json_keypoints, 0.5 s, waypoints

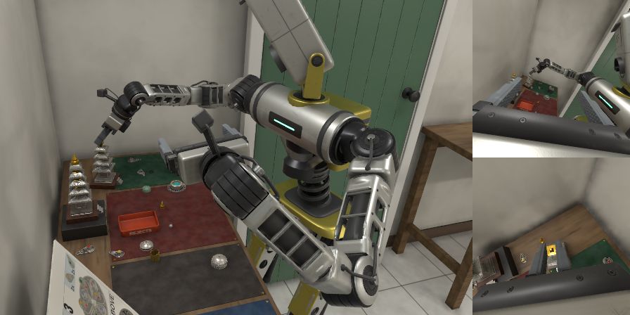R 395 -558 168, 49 -37 -79, -58 -81 1, 17. L 420 88 441, -25 -97 -7, -96 24 12, 110. Base. Camera 763 656 750, -54 -70 -46, -81 59 6
{"right": {"points": [335.8, -514.2, 262.2, 406.0, -543.0, 167.4, 384.3, -573.2, 167.9]}, "left": {"points": [449.2, 204.5, 449.7, 356.9, 103.9, 449.1, 482.3, 73.1, 433.7]}, "base": [0.0, 0.0, 0.000]}

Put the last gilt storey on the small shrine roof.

{"right": {"points": [335.8, -514.2, 254.2, 403.6, -546.3, 159.5, 386.6, -570.0, 159.8]}, "left": {"points": [449.3, 203.8, 449.5, 357.1, 103.3, 448.8, 482.4, 72.4, 433.4]}}
